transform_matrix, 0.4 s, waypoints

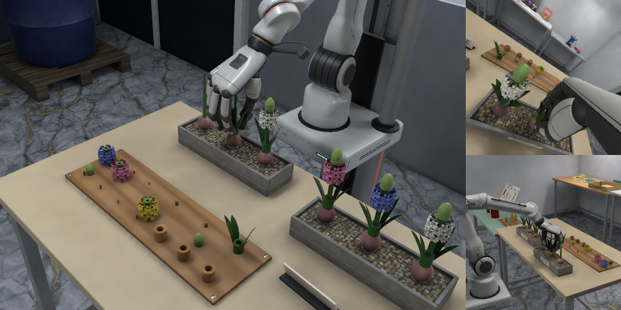R 497 48 113, -1 0 -100, 100 -9 -1, 17, tips 21 48 177, 30 84 178, 5 86 178, -18 79 173, -39 81 155. Base. Camera 1207 818 764, -55 -60 -58, -75 66 3
matrix: 0.095 0.995 -0.007 0.497 0.995 -0.095 -0.005 0.048 -0.005 -0.006 -1.000 0.113; gripper: 0.017; thumb: 0.021 0.048 0.177; index: 0.030 0.084 0.178; middle: 0.005 0.086 0.178; ring: -0.018 0.079 0.173; little: -0.039 0.081 0.155
base: 0.000 0.000 0.000

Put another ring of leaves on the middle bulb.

matrix: 0.095 0.995 -0.006 0.498 0.995 -0.095 -0.005 0.048 -0.005 -0.006 -1.000 0.114; gripper: 0.035; thumb: 0.021 0.036 0.177; index: 0.030 0.095 0.178; middle: 0.005 0.097 0.178; ring: -0.018 0.097 0.173; little: -0.039 0.094 0.155
